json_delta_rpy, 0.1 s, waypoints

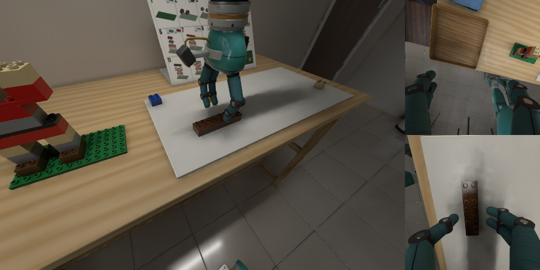R 352 -247 819, 0 0 -100, 99 -17 0, 50, tips 0 -34 145, 12 33 147, -12 33 147. L 441 400 1124, 0 0 -100, 0 -100 0, 126, tips 0 75 145, 12 -74 147, -12 -74 147. Base. Head -39 46. Camera 169 -51 999, 54 -44 -72, -63 -78 0

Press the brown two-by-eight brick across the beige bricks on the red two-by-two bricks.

{"right": {"position": {"x": -4.1, "y": -1.9, "z": -28.0}, "rotation": {"roll": 0.2, "pitch": 0.0, "yaw": -0.2}, "grip": 0.26, "thumb": {"thumb_x": 0.0, "thumb_y": 8.5, "thumb_z": 0.0}, "index": {"index_x": 0.0, "index_y": -9.5, "index_z": 0.0}, "middle": {"middle_x": 0.0, "middle_y": -8.5, "middle_z": 0.0}}, "left": {"position": {"x": 0.7, "y": -0.1, "z": 0.4}, "rotation": {"roll": 0.0, "pitch": -0.7, "yaw": 0.0}}, "base": {"forward": -0.2, "left": -0.3, "turn_left": 0.0}, "head": {"pan": 0.1, "tilt": 0.0}}
